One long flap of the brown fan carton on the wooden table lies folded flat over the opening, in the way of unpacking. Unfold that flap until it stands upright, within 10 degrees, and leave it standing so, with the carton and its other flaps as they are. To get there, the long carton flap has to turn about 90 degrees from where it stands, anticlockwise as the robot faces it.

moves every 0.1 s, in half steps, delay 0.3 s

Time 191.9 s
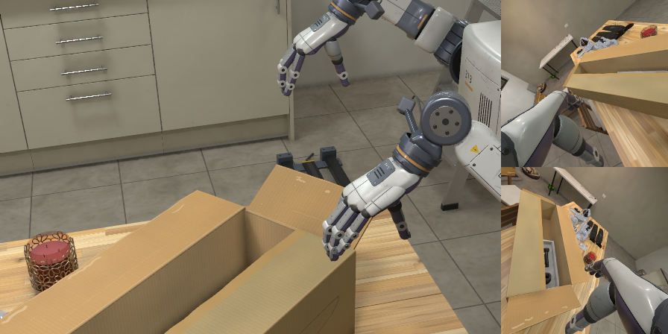C530 R523669616500600500402500480096t515488623i521606624m504606625r487607622l472604602e537636703 L535682505500600500598500520096t515512623i521394624m504394625r487393622l472396602e619684482

hold
R490508493497502497500
R475520480493504493500
R454538464488508484500
R437552449482512478500
R426562444478514474500
R425564442476514476500
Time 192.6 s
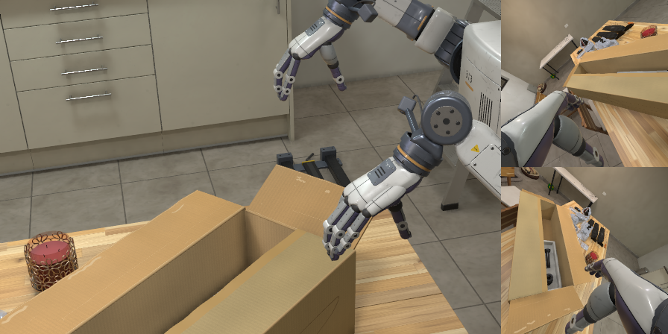C530 R521671613503600497402503481096t515488623i521606624m504606625r487607622l472604602e536638702 L536682505500600500598500520096t515512623i521394624m504394625r487393622l472396602e619684482

R429566444475516474500
R433564445475516474500
R436564448476516473500
R437564449476516473500
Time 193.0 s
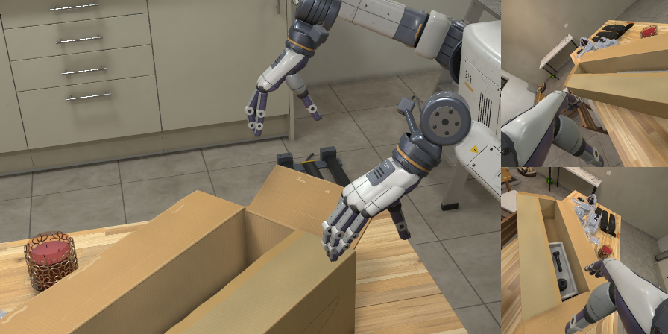C530 R507683601520596481402518489096t515488623i521606624m504606625r487607622l472604602e530648696 L535682505500600500598500520096t515512623i521394624m504394625r487393622l472396602e619684482

R443562452475516474500
R446562455475516474500
R450562460475516474500
R454562461475516474500
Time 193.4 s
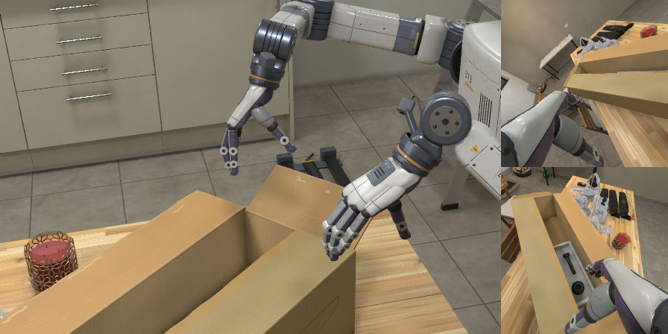C530 R494696590535586464407536495096t515488623i521606624m504606625r487607622l472604602e525660689 L535682505500600500598500520096t515512623i521394624m504394625r487393622l472396602e619684482

R457562464475516474500
R460562464475516474500
R465558470479516476500
R472552474481514477500
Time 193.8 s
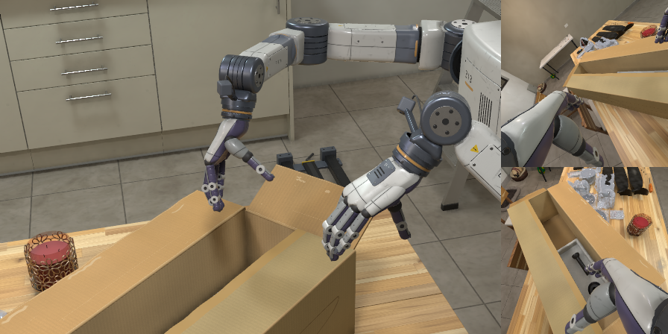C530 R485708581545571446415552497096t515488623i521606624m504606625r487607622l472604602e523672683 L535682505500600500598500520096t515512623i521394624m504394625r487393622l472396602e619684482

R479540481483512483500
R486530488487508487500
R493516493493504493500
R497508497497502497500
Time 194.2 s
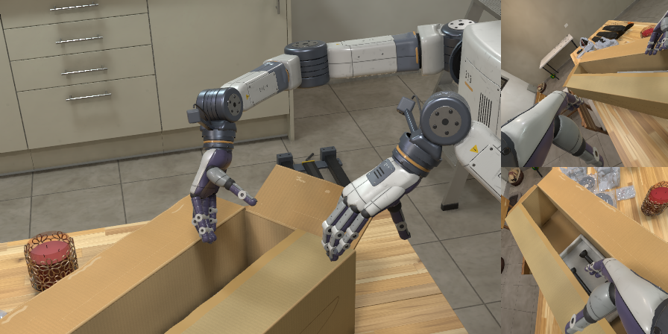C530 R479718575550554432425566497096t515488623i521606624m504606625r487607622l472604602e522683677 L535682505500600500598500520096t515512623i521394624m504394625r487393622l472396602e619684482

hold
hold
R501502499
R510518493
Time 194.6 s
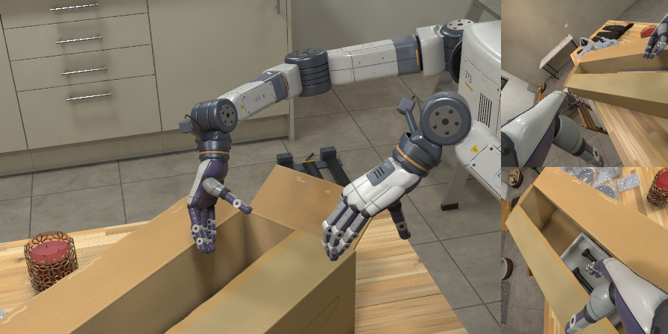C530 R477721573550548428428569496096t515488623i521606624m504606625r487607622l472604602e523688675 L535682505500600500598500520096t515512623i521394624m504394625r487393622l472396602e619684482

R520540483
R529558478
R534566472
R539574471
R543576467
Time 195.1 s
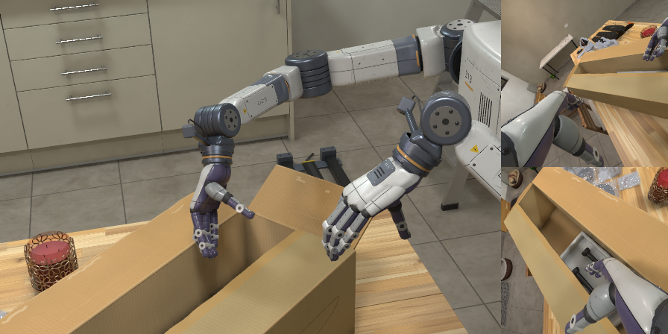C530 R479725572550549428427569496096t515488623i521606624m504606625r487607622l472604602e523689675 L535682505500600500598500520096t515512623i521394624m504394625r487393622l472396602e619684482

R542560468
R539536471
R529512478
R521494485
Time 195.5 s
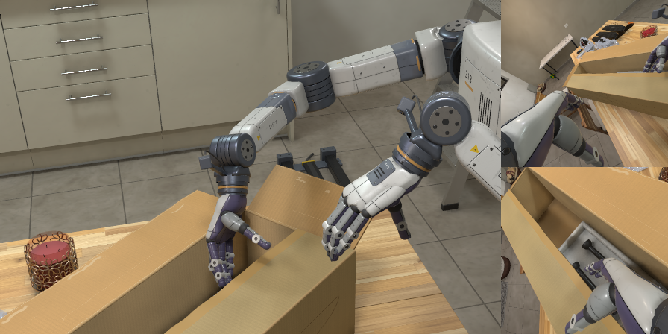C530 R486739566550548428427569496096t515488623i521606624m504606625r487607622l472604602e525697673 L535682505500600500598500520096t515512623i521394624m504394625r487393622l472396602e619684482

R511476492500502500500
R504464496
R500450497e493468504
R501444499
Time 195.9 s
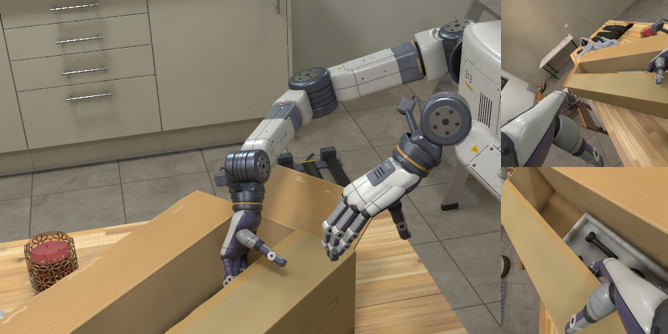C530 R493743561550548428427569496096t515488623i521606624m504606625r487607622l472604602e525699671 L535682505500600500598500520096t515512623i521394624m504394625r487393622l472396602e619684482

R506438497
R509436494
R513436490
R520436483i500499501
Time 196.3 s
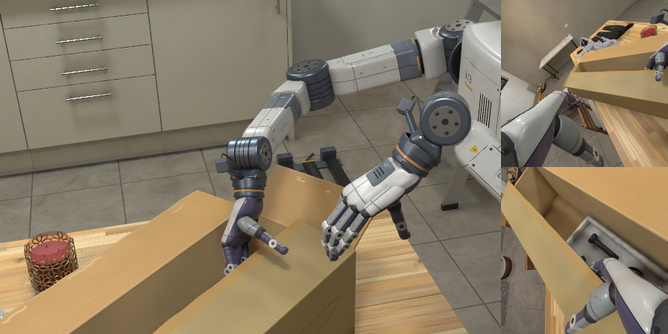C530 R493734561549548428427569496096t515488623i521607624m504606625r487607622l472604602e524693672 L535682505500600500598500520096t515512623i521394624m504394625r487393622l472396602e619685482

R527442479
R532446475
R536450471
R539456468i501500500
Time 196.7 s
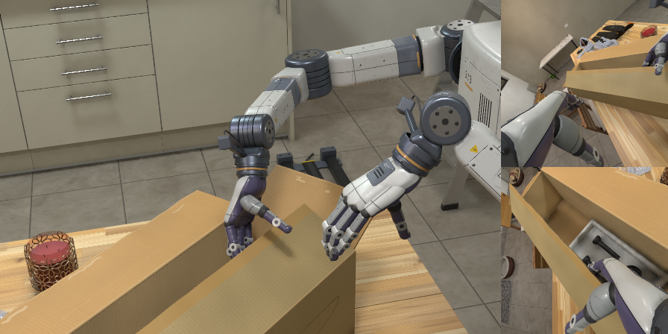C530 R495723559549548428427569496096t515488623i521607624m504606625r487607622l472604602e523687671 L535682505500600500598500520096t515512623i521394624m504394625r487393622l472396602e619685482

R542464468
R542472468i501501500
R539480471
R534484472
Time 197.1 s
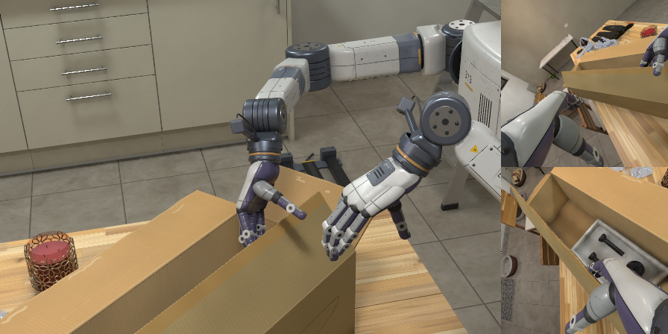C530 R503712553549548428427569496096t515488623i521605625m504606625r487607622l472604602e523681668 L535682505500600500598500520096t515512623i521394624m504394625r487393622l472396602e619685482

R530490476
R524492479
R519496485
R513498490
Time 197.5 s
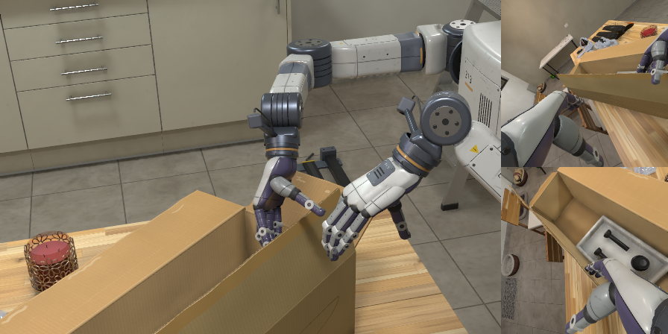C530 R509707548549549428427569497096t515488623i521607624m504606625r487607622l472604602e523678664 L535682505500600500598500520096t515512623i521394624m504394625r487393622l472396602e619685482

R507500496
hold
Ri500498501
hold
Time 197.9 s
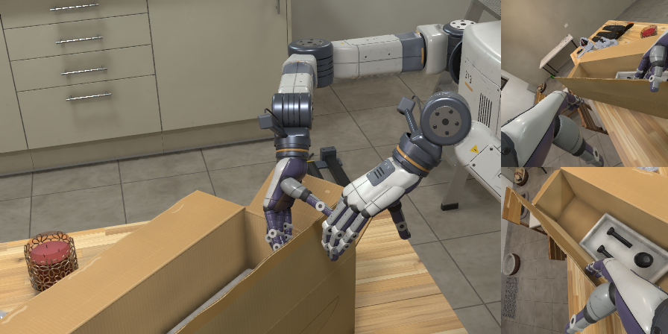C530 R514706544549549428427569497096t515488623i521607624m504607625r487607622l472604602e524677661 L535682505500600500598500520096t515512623i521394624m504394625r487393622l472396602e619685482

hold
R487490515503498506500i499499500
R470480535507496510500
R452464557512492516500
R447454568517492520500i500504499
R445442573518492522500
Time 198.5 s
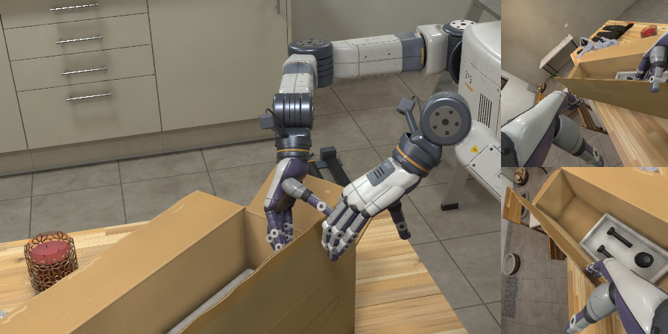C530 R514705545549549428427568496096t515488623i521604625m504607625r487607622l472604602e524676662 L535682505500600500598500520096t515512623i521394624m504394625r487393622l472396602e619685482

R448436573518490522500
R456430570518490522500
R462426567518490522500
R469426560517492520500
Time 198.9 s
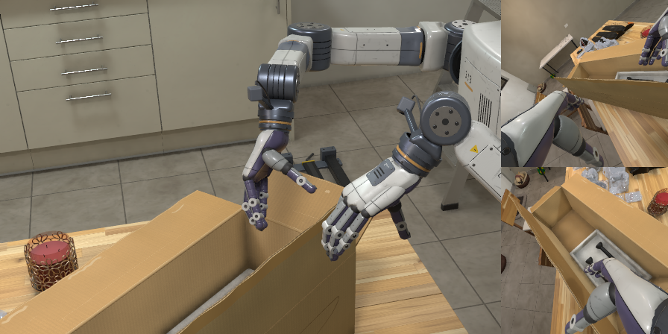C530 R503697558545563436418558499096t515488623i521603625m504607625r487607622l472604602e523668669 L535682505500600500598500520096t515512623i521394624m504394625r487393622l472396602e619685482

R478434552512494516500
R487448538511496511500
R490462527507496507500
R494480511504498504500
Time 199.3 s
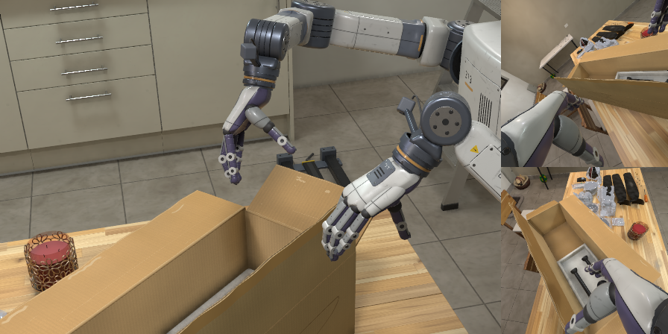C530 R495683572539576448411545500096t515488623i521605625m504607625r487607622l472604602e525658674 L535682505500600500598500520096t515512623i521394624m504394625r487393622l472396602e619685482

hold
hold
hold
hold
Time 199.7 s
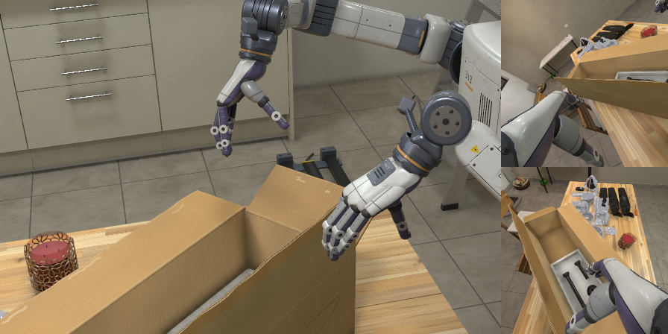C530 R493675578535581453408540500096t515488623i521605625m504607625r487607622l472604602e526652676 L536682505500600500598500520096t515512623i521394624m504394625r487393622l472396602e619685482

hold
hold
hold
hold
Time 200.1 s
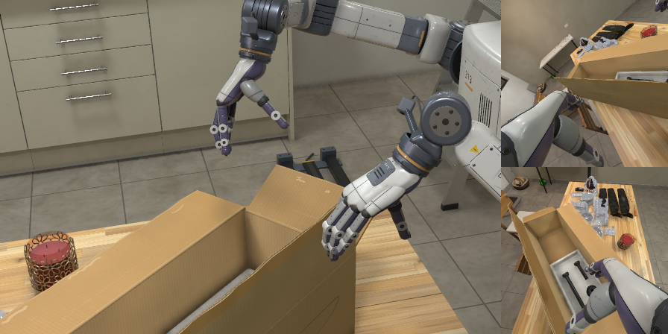C530 R493675578535581453408540500096t515488623i521605625m504607625r487607622l472604602e526652676 L535682505500600500598500520096t515512623i521394624m504394625r487393622l472396602e619685482

hold
hold
hold
hold
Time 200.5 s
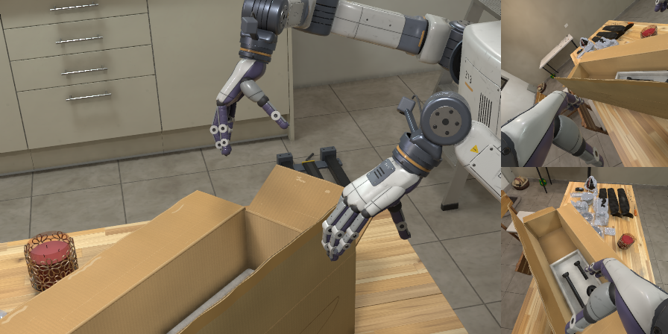C530 R493675578535581453408540500096t515488623i521605625m504607625r487607622l472604602e526652676 L535682505500600500598500520096t515512623i521394624m504394625r487393622l472396602e619685482

done
